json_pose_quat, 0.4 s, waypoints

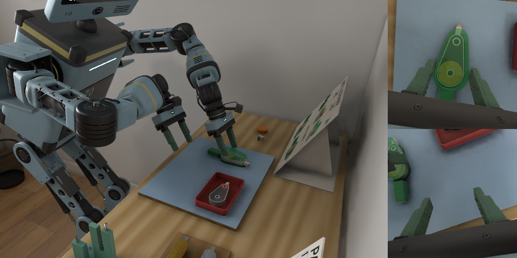R 505 -96 901, 53 -18 -83, -31 -95 1, 66. L 651 -10 860, 42 -11 -90, -31 -95 -3, 55. Base. Camera 813 -948 1419, -27 85 -46, 95 31 2
{"right": {"position": [0.505, -0.096, 0.901], "rotation": [0.052, 0.944, -0.147, 0.290], "gripper": 0.066}, "left": {"position": [0.651, -0.010, 0.860], "rotation": [0.022, 0.962, -0.159, 0.220], "gripper": 0.055}, "base": [0.000, 0.000, 0.000]}

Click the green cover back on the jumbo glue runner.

{"right": {"rotation": [0.051, 0.944, -0.146, 0.293]}, "left": {"position": [0.651, -0.010, 0.851], "rotation": [0.020, 0.960, -0.163, 0.225], "gripper": 0.040}}
